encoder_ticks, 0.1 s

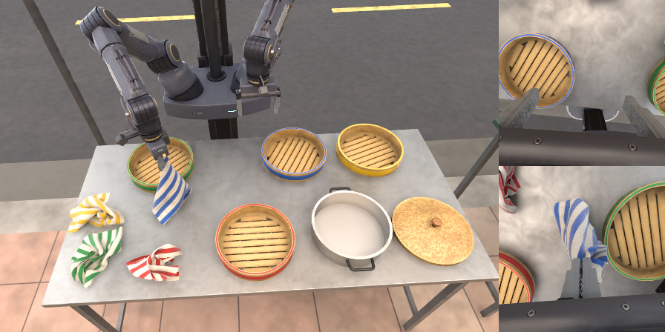R joints 7 40 21 82 -36 68 -91, 538 -187 980, 0 0 -100, -89 -46 0, 2. L joints -20 17 -1 100 -20 71 27, 421 147 1070, 0 0 -100, 0 -100 0, 110. Torso joints 531. Base. Camera 1286 64 1796, -65 4 -76, 8 100 -2
2123,2499,2287,2981,1638,2827,1013,2,1821,2247,2035,3181,1823,2853,2351,110,531,0,0,2048

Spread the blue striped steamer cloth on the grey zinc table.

2090,2474,2290,2951,1666,2889,1058,0,1821,2247,2035,3182,1823,2853,2351,110,531,0,0,2048
